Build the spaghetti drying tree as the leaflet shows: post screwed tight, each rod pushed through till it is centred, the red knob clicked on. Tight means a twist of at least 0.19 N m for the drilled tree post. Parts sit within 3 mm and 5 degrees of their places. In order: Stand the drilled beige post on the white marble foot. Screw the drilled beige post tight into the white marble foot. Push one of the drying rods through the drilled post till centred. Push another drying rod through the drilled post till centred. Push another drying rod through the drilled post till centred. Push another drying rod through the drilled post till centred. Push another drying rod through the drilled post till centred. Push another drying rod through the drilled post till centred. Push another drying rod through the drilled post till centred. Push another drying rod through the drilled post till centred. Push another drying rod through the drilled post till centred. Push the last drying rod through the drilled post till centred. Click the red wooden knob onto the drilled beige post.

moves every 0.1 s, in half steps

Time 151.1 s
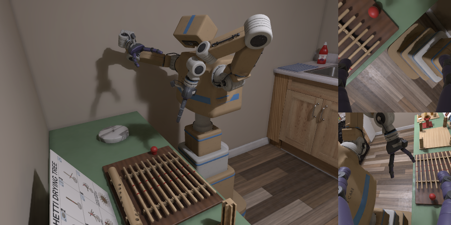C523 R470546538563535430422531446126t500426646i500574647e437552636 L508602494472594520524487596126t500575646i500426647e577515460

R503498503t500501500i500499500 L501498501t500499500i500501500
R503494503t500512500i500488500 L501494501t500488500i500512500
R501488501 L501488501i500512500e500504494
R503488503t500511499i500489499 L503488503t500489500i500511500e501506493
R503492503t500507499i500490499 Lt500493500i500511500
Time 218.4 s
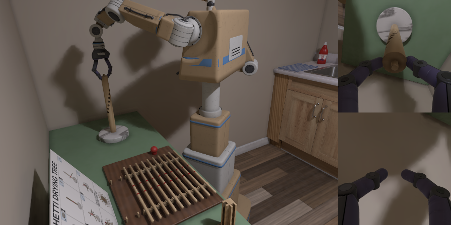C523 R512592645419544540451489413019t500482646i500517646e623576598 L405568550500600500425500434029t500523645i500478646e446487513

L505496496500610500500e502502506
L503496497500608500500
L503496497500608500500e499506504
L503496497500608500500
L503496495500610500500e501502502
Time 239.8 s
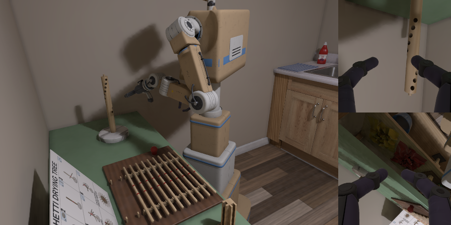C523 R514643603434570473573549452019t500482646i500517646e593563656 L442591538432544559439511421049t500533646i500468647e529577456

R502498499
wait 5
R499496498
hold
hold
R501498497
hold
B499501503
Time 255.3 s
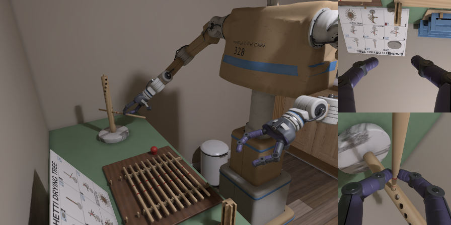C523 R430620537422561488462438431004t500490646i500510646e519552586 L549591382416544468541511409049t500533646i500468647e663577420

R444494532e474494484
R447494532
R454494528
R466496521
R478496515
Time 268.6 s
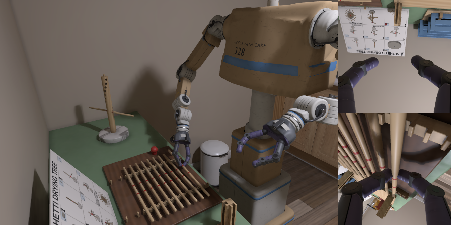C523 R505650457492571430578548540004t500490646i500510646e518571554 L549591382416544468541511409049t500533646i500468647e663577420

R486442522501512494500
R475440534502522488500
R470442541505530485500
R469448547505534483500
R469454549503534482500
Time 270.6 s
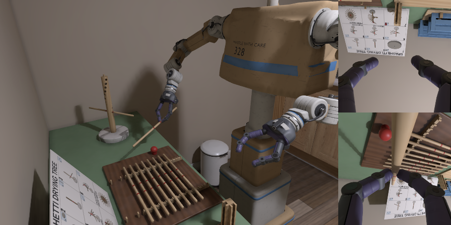C523 R482615502467579448576489436005t500489646i500511646e517542592 L549591382416544468541511409049t500533646i500468647e663577420

R492484535488534488500
R490486535486534489500
R489486537486534489500
R489488537483534491500
R489488537483534493500
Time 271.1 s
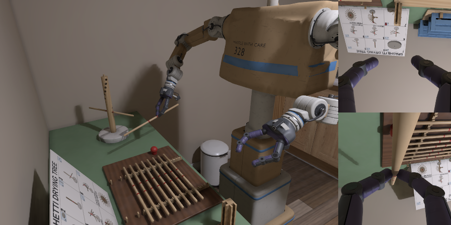C523 R479612512460576449551472418005t500489646i500511646e520534598 L549591382416544468541511409049t500533646i500468647e663577420

R489490539483536493500
R489492537483536493500
R489494537483534495500
R489496539484534497500
R489498541484534499500
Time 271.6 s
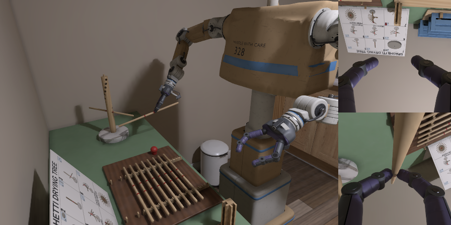C523 R475611521450572452524458413005t500489646i500511646e522527601 L549591382416544468541511409049t500533646i500468647e663577420

R488500543482536499500
R488504543482534501500i500492497
R488508545482536501500i500493497
R488512543483536503500t500506497i500491496
R485516540483534503500t500505498i500493497
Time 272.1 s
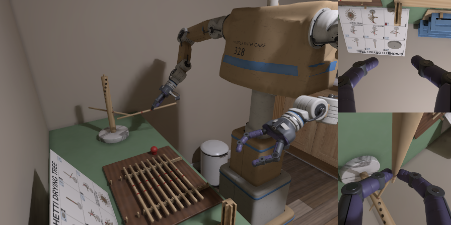C523 R471613534435564460494443418004t500489646i500510646e525528602 L549591382416544468541511409049t500533646i500468647e663577420

R474512532489522504500t500506498i500491497
R467506523495512503500t500505498i500493497
R475502512
hold
hold
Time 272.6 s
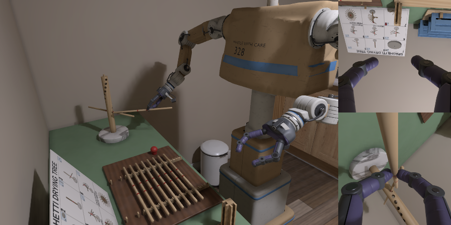C523 R465615540429561464486438423004t500489646i500510646e526531602 L549591382416544468541511409049t500533646i500468647e663577420

hold
hold
hold
R505496497
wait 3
R520488502
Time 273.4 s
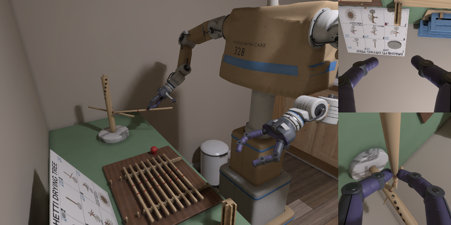C523 R465615539429561464486438423004t500489646i500510646e526531602 L549591382416544468541511409049t500533646i500468647e663577420

R538476505
R550458513500504502500
R550452517499506504500t500507497i500492497
R537466511501510506500t500508497i500490496
R514492499503514509500t500509496i500488495
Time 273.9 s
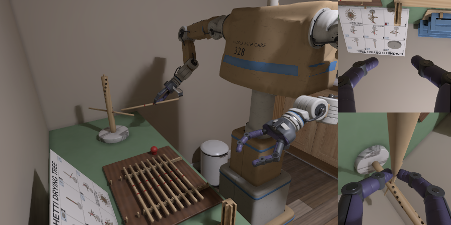C523 R475607543427560467484438423004t500490646i500510646e526524604 L549591382416544468541511409049t500533646i500468647e663577420

R486520487503514509500t500510495i500486494
R467536482t500508496i500488495e507566483
R454532484500504502500t500507497i500490496e497542483
R455518492i500488495e492518488
R472508499t500509496i500486494
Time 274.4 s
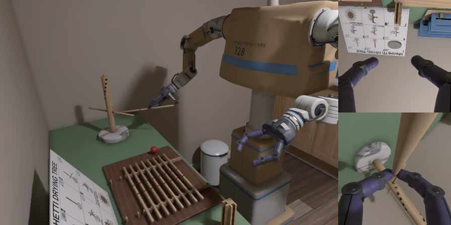C523 R467614540423557473481438424004t500490645i500510646e528537601 L549591382416544468541511409049t500533646i500468647e663577420

Rt500510495i500484493
Rt500509496i500486494
Rt500505498i500492497
R506494499t500504499i500494498
R518482501
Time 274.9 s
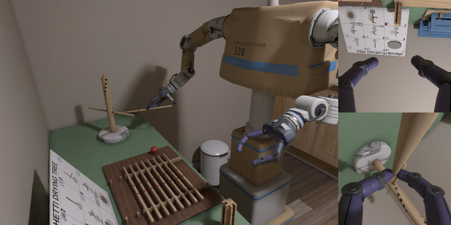C523 R465614540423558473480438424004t500490646i500510646e527537601 L549591382416544468541511409049t500533646i500468647e663577420

R534466504502500502500
R545440512501500504500t500505498
R552420518501500506500t500506497i500491496
R548424517502500511500t500505498i500491497
R500500498500500500500t500502502i500499502
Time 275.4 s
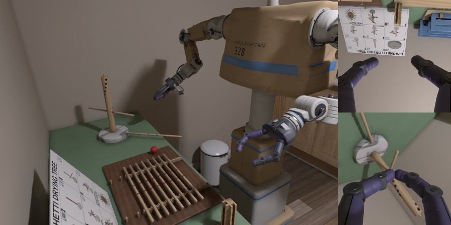C523 R476600543421555473483438423000t500493644i500506645e527527604 L549591382416544468541511409049t500533646i500468647e663577420

Rt500501502i500499502
Rt500501501i500500501
Rt500504498i500493497
Rt500508496i500488494
Rt500511495i500484493
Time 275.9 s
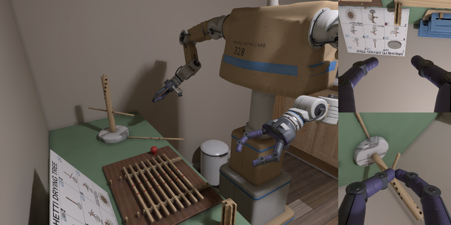C523 R473604542422557473482438424000t500494646i500506647e527529603 L549591382416544468541511409049t500533646i500468647e663577420

Rt500511495i500483492
Rt500511494i500482491
Rt500512494i500482491
hold
hold
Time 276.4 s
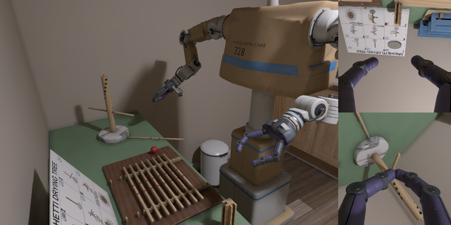C523 R473604542422557473482438424000t500495646i500506646e527529603 L549591382416544468541511409049t500533646i500468647e663577420

hold
R510532492513498494500
R517566485528494489500t500506496i500489494
R522580482535494486500t500495499i500502498
R524582482535494484500t500489500i500511500
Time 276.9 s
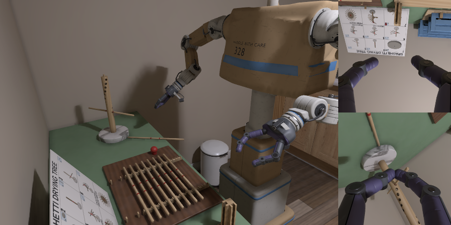C523 R476615540426565480481452414000t500493645i500505646e529539601 L549591382416544468541511409049t500533646i500468647e663577420

R524582480535494484500t500489501i500512501
R524582480535492484500t500492501
R522580482533494486500
R522580482533494486500
R524582480535494484500
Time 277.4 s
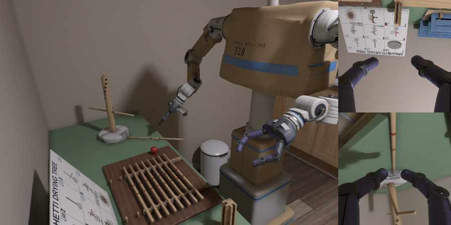C523 R481638536436577499482483403018t500482646i500517647e533559590 L549591382416544468541511409049t500533646i500468647e663577420

R522578482533494484500e497556438
R514548488520496489500e495532460
hold
hold
R504496501500500500500
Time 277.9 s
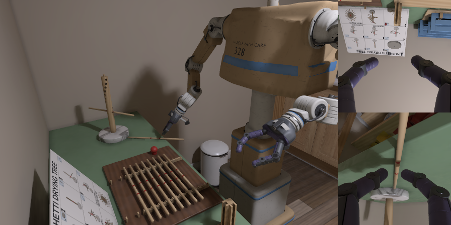C523 R484649534442581509484500401019t500482646i500517647e533566582 L549591382416544468541511409049t500533646i500468647e663577420

hold
hold
hold
hold
R500496502
hold
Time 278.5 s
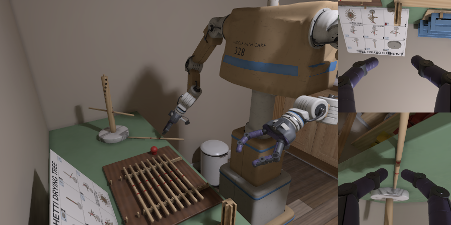C523 R484649534442581509484500401019t500482646i500517647e533566582 L549591382416544468541511409049t500533646i500468647e663577420

R502498502
R502498500
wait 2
Rt500497501i500503501
Rt500484505i500517504
Rt500465505i500537504
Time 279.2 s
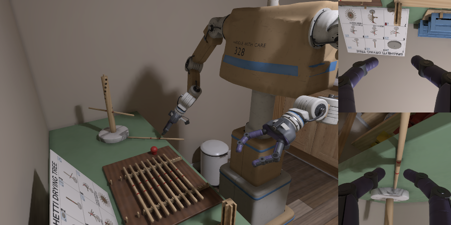C523 R484649534442581509484500401036t500473649i500525649e533566582 L549591382416544468541511409049t500533646i500468647e663577420

Rt500456501i500548500
Rt500462496i500542496
Rt500476495
Rt500486496
hold
